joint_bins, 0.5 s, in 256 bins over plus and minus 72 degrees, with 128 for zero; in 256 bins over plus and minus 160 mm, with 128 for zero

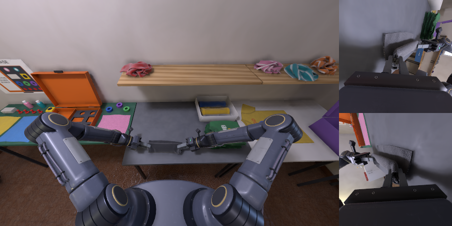R joints 37 60 23 112 31 27 -52, 394 -71 42, 2 83 -56, 2 -56 -83, 15. L joints 38 55 14 105 29 44 -56, 399 149 42, -2 -83 -56, -5 -56 83, 16. Torso joints 522. Base. Head 0 48. Camera 52 0 774, 67 0 -74, 0 -100 0

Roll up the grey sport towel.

121 127 121 125 139 133 153 32 121 128 120 124 136 133 157 33 128 128 128 128 128 128
